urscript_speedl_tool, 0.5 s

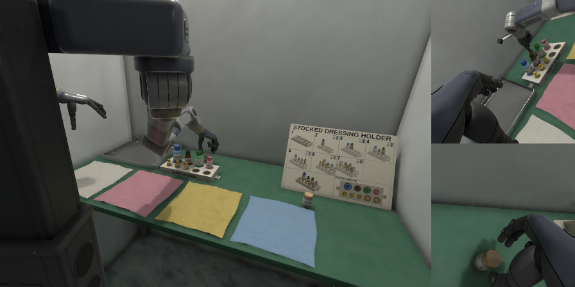R -29 460 1082, 0 100 0, 86 0 51, 48, tips 15 15 124, 24 78 125, 6 78 125, -10 40 66, -21 39 59. L -498 252 863, 20 97 16, -75 26 -61, 96, tips 15 12 123, 21 -106 124, 4 -106 125, -13 -107 122, -28 -104 102. Base. Camera 541, 1 36 93, 100 -3 0

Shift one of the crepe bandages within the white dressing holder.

speedl(in_tool([0.000, 0.000, 0.054, -0.02, 0.00, 0.00]), a=5) # right
rq_move(128) # right
set_thumb([0.000, 0.000, 0.000]) # right
set_index([0.000, 0.000, 0.000]) # right
set_middle([0.000, 0.000, 0.000]) # right
set_ring([0.000, 0.000, 0.000]) # right
set_little([0.000, 0.000, 0.000]) # right
speedl(in_tool([0.000, 0.000, 0.000, 0.00, 0.00, 0.00]), a=5) # left
rq_move(0) # left
set_thumb([0.000, 0.000, 0.000]) # left
set_index([0.000, 0.000, 0.000]) # left
set_middle([0.000, 0.000, 0.000]) # left
set_ring([0.000, 0.000, 0.000]) # left
set_little([0.000, 0.000, 0.000]) # left
set_base([0.000, 0.000, 0.000])
